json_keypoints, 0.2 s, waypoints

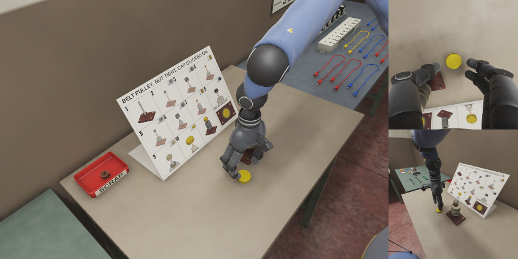R 541 -130 64, 1 0 -100, 35 94 1, 58, tips 0 -40 176, 15 40 178, -15 40 178. Base. Camera 277 385 743, 49 -55 -67, -78 -62 -7
{"arm": {"points": [540.6, -130.2, 184.4, 527.6, -165.9, 64.2, 554.9, -93.3, 64.6], "thumb": [0.0, -40.4, 176.2], "index": [15.2, 39.7, 178.1], "middle": [-15.2, 39.6, 178.3]}, "base": [0.0, 0.0, 0.000]}

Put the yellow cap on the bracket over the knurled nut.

{"arm": {"points": [541.5, -131.1, 169.3, 528.3, -167.1, 49.1, 555.7, -94.0, 49.5], "thumb": [0.0, -40.6, 176.1], "index": [15.2, 39.6, 178.1], "middle": [-15.2, 39.4, 178.4]}}
